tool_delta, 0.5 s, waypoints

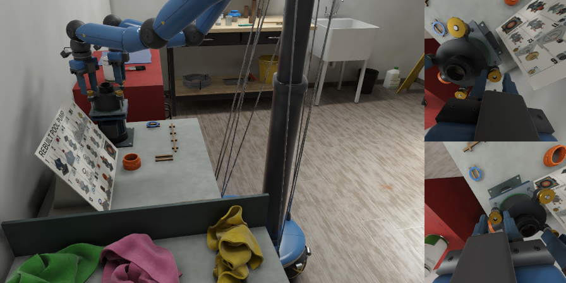R -390 463 1322, 0 100 0, -8 0 -100, 37. L -482 463 1192, 0 100 0, -57 0 -82, 37. Base. Camera 724, 1 50 86, 100 -1 0

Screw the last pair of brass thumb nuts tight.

R500500507500500500478 L499500508499499500477 B500500500
